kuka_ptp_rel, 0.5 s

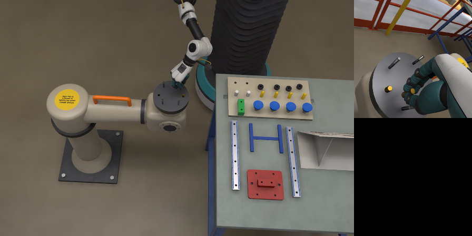R joints -7 54 91 16 -74 80, 367 -619 922, 0 -2 -100, 31 -95 2, 1, tips 15 38 124, 24 51 125, 6 56 125, -10 43 56, -22 42 51. Torso joints 440. Base. Camera 1302 -1081 2524, -43 21 -88, 40 92 2

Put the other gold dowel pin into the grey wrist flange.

PTP_REL {A1 10.42, A2 -0.84, A3 -22.05, A4 -0.50, A5 6.57, A6 -3.07}
GRIP(0.0)
